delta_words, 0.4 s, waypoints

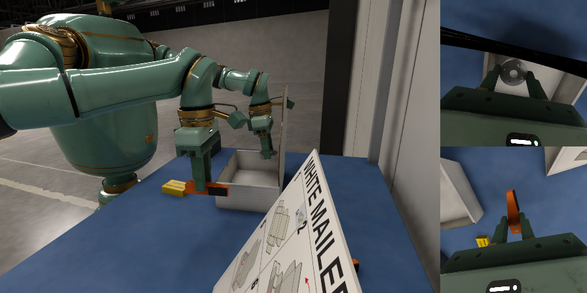R -49 230 457, 0 100 0, -29 0 -96, 25. L 133 279 732, 16 99 -5, -29 0 -96, 55. Base. Camera 377, -2 33 94, 100 6 0

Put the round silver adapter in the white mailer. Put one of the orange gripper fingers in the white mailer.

R right 0 close 10 L right 1 down 70 away 2 tipaway 0 close 10 B500500500
